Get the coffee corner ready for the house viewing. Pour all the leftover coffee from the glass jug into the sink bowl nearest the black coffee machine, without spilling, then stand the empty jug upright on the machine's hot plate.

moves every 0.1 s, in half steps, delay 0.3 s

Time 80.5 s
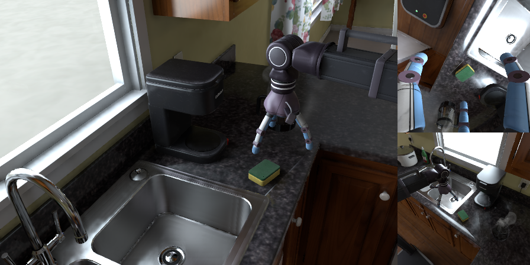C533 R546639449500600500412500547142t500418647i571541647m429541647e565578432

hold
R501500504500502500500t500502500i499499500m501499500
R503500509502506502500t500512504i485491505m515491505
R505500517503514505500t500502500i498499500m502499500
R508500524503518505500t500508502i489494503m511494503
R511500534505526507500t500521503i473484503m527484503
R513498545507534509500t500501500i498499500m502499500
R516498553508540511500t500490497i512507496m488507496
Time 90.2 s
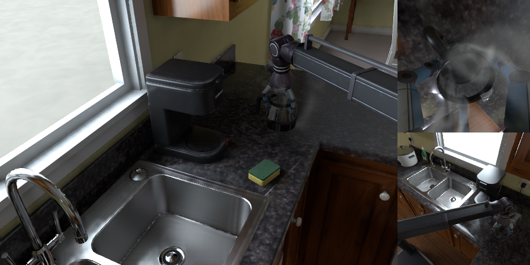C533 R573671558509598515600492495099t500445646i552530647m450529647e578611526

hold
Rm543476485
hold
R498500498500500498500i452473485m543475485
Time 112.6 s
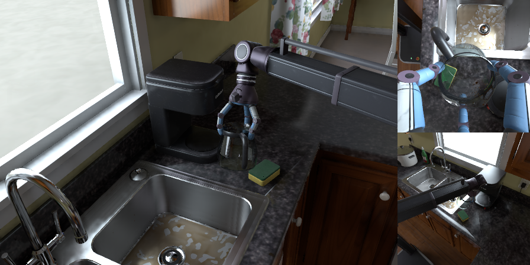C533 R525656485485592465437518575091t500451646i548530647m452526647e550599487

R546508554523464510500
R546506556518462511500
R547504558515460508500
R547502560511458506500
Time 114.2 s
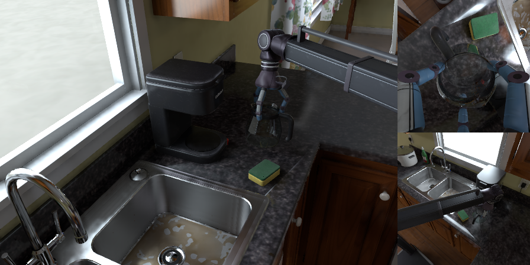C533 R551659520494597478400495504091t500451646i548530647m452526647e567599511

hold
R498500498502500498500
R495502493505500495500
R492504487509500491500
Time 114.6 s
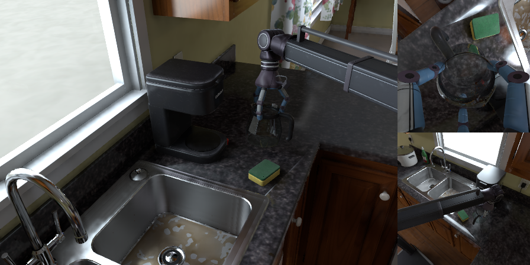C533 R551659520494597478400495504091t500451646i548530647m452526647e567599511

R488504484514500488500
R488504486514500488500
R492502489509500491500
R495500493505500495500
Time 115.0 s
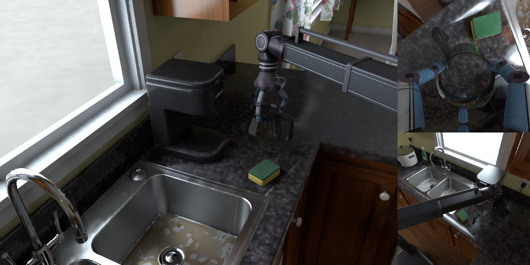C533 R550660518498598483400499504091t500451646i548530647m452526647e564599507

hold
hold
hold
hold
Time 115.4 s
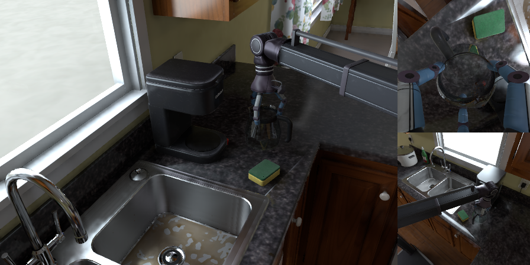C533 R549660517503599487400503504091t500451646i548530647m452526647e560599503

hold
hold
hold
R502504500e500506500
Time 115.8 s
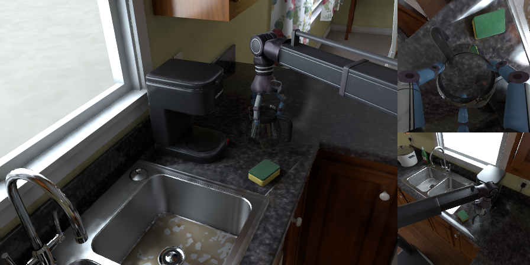C533 R549660517503599487400503504091t500451646i548530647m452526647e560599503

R502516500e500520500
R502534500e500534498
R500548500e500548498
R500554500e500554498
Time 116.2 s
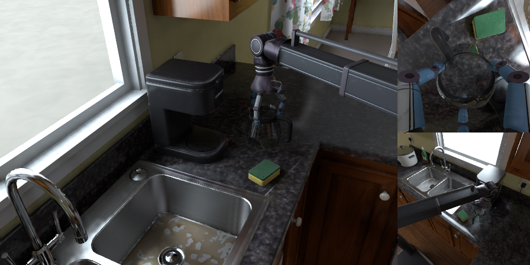C533 R549661517503599487400503504091t500451646i548530647m452526647e561600503

R500544498e500548500
R500526498e500530498
Re500512498
hold
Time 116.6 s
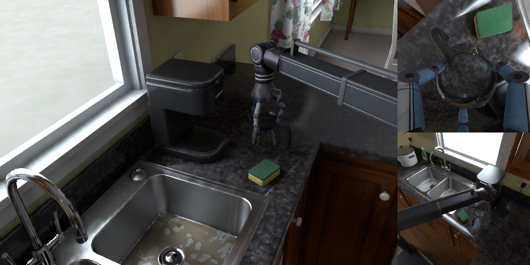C533 R549669517503599487400503504091t500451646i548530647m452526647e561608504

hold
R500502500t500522496i470481495m531484494
Rt500502500i497498500m503498500
Rt500499500i501500500m499500500
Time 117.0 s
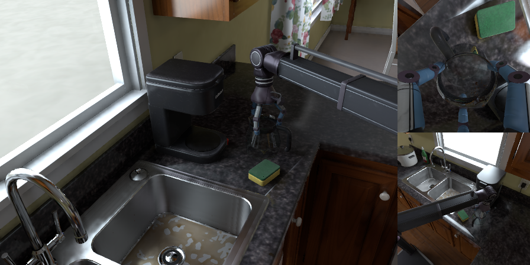C533 R549670517503599487400503504091t500451646i548530646m452526647e561609504

R500502500t500499500i501500500m499500500
Rt500499500i501500500m499501500
Rt500498500i501501500m499501500
Rt500489500i506503500m494505500
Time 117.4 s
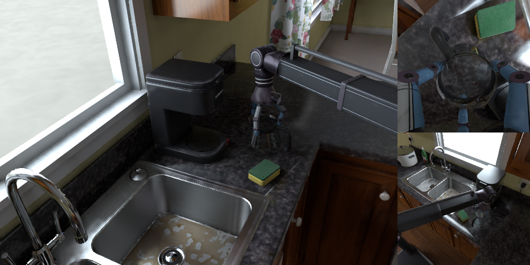C533 R549671517503599487400503504096t500448646i551532646m449527647e561610504

Rt500481500i513506500m488509500
Ri513505500m489508500
Ri507502500m494504500
R500500500t500498500i500499500m500501500
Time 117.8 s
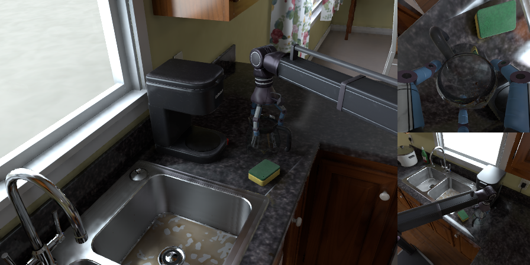C533 R549671517503599487400503504114t500437646i557535647m443532647e561610503

Ri497498500
hold
hold
R500500500502500502500
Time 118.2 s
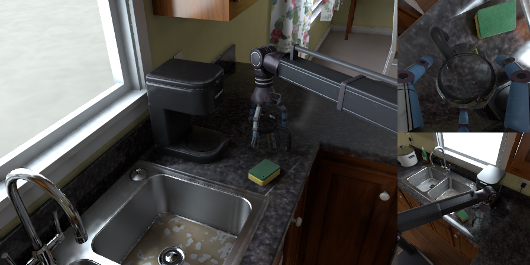C533 R549671517503599487400503504127t500429646i562536647m438536647e561610503

R500502500503500505500
R500502498507502507500
R501502496510502512500
R501500494515502519500
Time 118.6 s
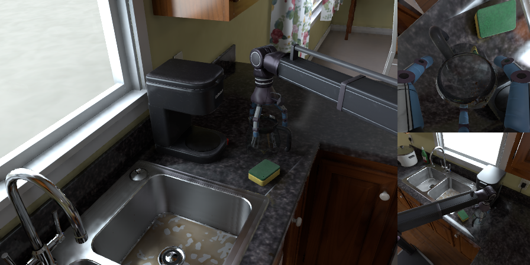C533 R549671517502599488400502504126t500429646i561535647m438536647e561610503

R499498494520502526500
R499492494523504532500
R501488494527504535500
R505482493527504535500t500504500i495497500m504498500
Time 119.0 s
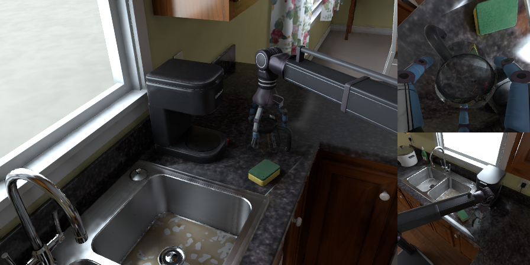C533 R548671516492600496400492504126t500429646i561535647m438536647e566610498

R508476491529504535500t500510500i491495500m509495500
R516470488527504535500t500511500i489494500m510494500
R529464482526506537500t500509500i489494500m510494500
R543462474523510534500t500506500i489494500m510494500
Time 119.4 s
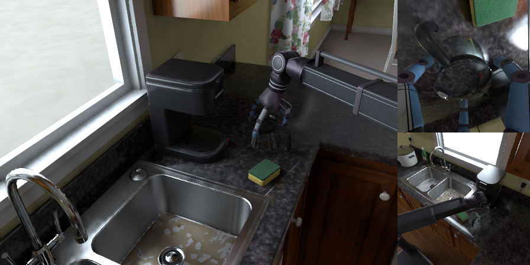C533 R548669516472595512404471504116t500433646i557533647m442534647e578610487

R552462466515520533500t500504500i489494500m510494500
R556468465503528529500t500505500i501500500m510494500
R554476466494532527500t500507500m510494500
R549484469486534522500t500509500m510494500
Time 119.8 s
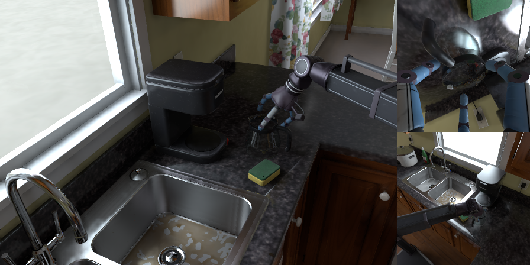C533 R554662512454585527413452504090t500443646i543525646m455526647e594610474

R547492473483534519500t500509500m511494500
R540496476481532515500t500511500m506497500
R533500481482528509500t500512500m505497500
R525504486483522505500t500512500m503498500
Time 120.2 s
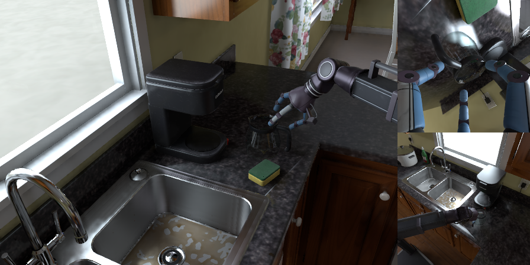C533 R563659507448579532423440524078t500453646i547527647m467519647e605610464

R514506490488514502500t500506499i488493500m511494497
R509506495492508499500t500501500i498499500m501499500
R505504497t500502500i496498500
Ri495497500
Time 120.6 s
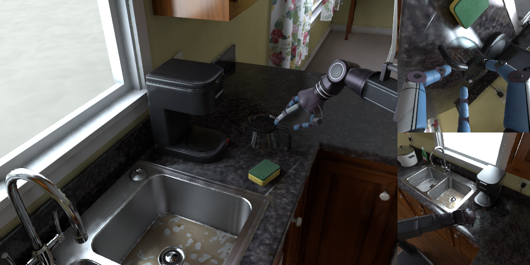C533 R568659504449580532431440540062t500466646i546526647m473516646e609610462

Ri490494500
Ri490494500
Ri490494500
Rt500512497i487492496m515492494
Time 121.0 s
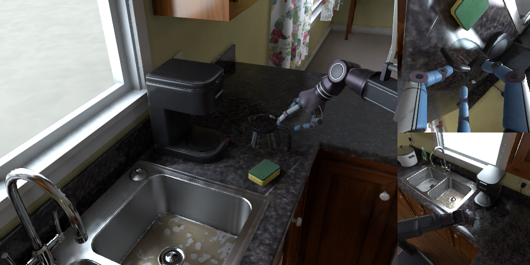C533 R568660503450581531431441542056t500468646i538522647m472516647e609610461

Rt500500501i499499500m500500499
Rt500499500i498499500m501500500
R498498500t500494502i502501502m493504503
hold
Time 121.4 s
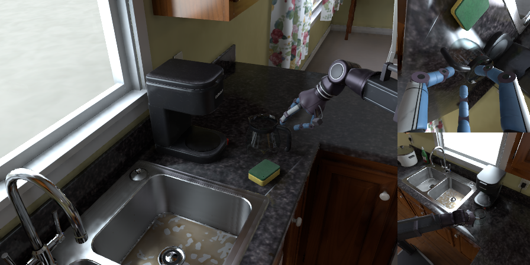C533 R568660503450581531431441542037t500474645i526515645m480512644e609610461

hold
R500500500t500499500
hold
hold
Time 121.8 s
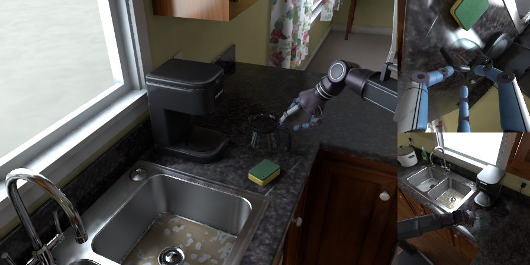C533 R568660503450581531431441542047t500468647i528516647m473516647e609610461

R500508500e502508502
R500524500e502524502
R500542500e500540502
R500560500e497552504
